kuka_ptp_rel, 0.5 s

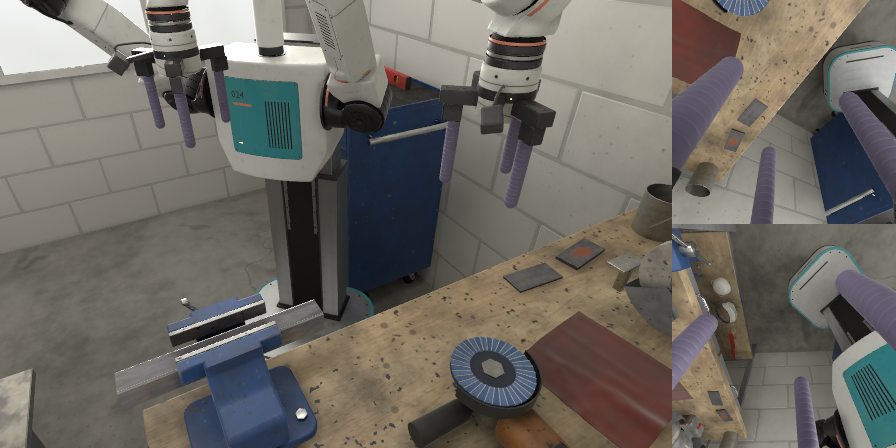R joints 140 22 79 100 101 112 -142, 434 20 316, 0 0 -100, 0 -100 0, 116. L joints 155 -11 -56 94 57 -97 -24, 472 516 305, 0 0 -100, 6 -100 0, 96. Torso joints 698. Camera 1037 478 594, -78 -26 -57, -30 95 -1

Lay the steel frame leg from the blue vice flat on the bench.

R: PTP_REL {A1 -0.06, A2 0.00, A3 -0.05, A4 -0.06, A5 -0.02, A6 -0.01, A7 -0.07}
L: PTP_REL {A1 1.02, A2 -3.30, A3 7.90, A4 3.68, A5 -1.61, A6 5.48, A7 11.34}
L: GRIP(56.0)
